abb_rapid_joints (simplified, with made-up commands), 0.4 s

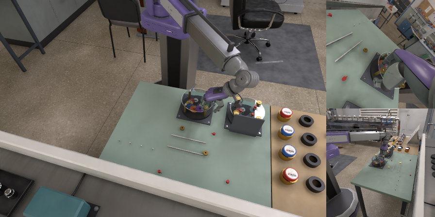R joints -58 85 282 -28 -109 129, 497 546 90, 0 0 -100, 28 -96 0, 19, tips 15 25 121, 15 81 123, 6 36 87, -9 31 78, -19 32 70. Torso joints 706. Base. Camera 1113 719 852, -52 -37 -77, -54 84 -4
MoveAbsJ [-58.2,85.2,282.5,-28.3,-109.5,128.5], v10, fine, tool0;
g_MoveTo 18.8;
Set_thumb [14.7,24.6,121.5];
Set_index [15.2,80.6,122.7];
Set_middle [6.3,36.3,87.0];
Set_ring [-8.7,31.2,78.0];
Set_little [-18.6,32.3,70.1];
Set_torso [706.1];
Set_base [0.0,0.0,0.0];

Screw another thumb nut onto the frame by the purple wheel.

MoveAbsJ [-58.5,85.2,287.9,-28.1,-109.8,128.9], v60, fine, tool0;
g_MoveTo 5.1;
Set_thumb [14.8,24.8,121.5];
Set_index [14.5,72.5,123.3];
Set_middle [6.3,36.2,87.1];
Set_ring [-8.4,31.2,77.4];
Set_little [-18.3,32.4,70.6];
Set_base [0.0,0.1,0.0];
